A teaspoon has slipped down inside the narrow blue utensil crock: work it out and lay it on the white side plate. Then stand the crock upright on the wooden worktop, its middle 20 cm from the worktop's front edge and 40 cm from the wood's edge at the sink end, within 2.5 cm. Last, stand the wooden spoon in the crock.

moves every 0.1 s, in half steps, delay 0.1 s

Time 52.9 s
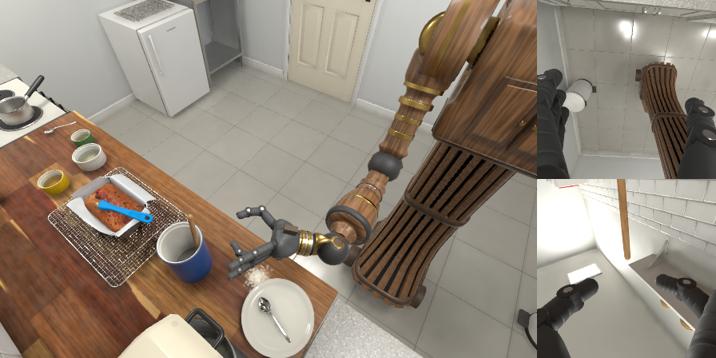C551 R476643327403479512488500401059t500461637i523602630m500538638r477598633e584659389 L671609256500600500420500560126t500576645i523426647m500426647r477426647e733509300

hold
hold
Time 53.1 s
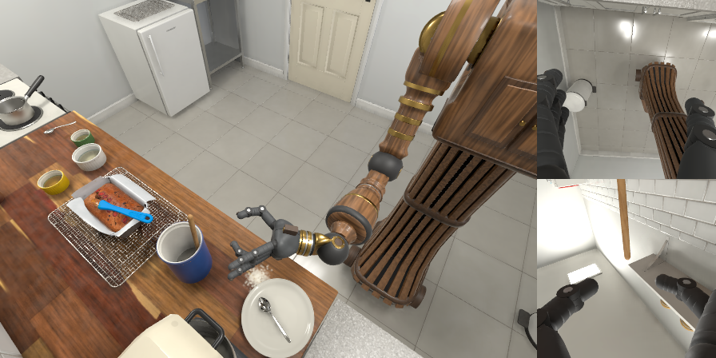C551 R477643327403479512488500401059t500461637i523602630m500538638r477598633e584659389 L671609256500600500420500560126t500576645i523426647m500426647r477426647e733509300

done
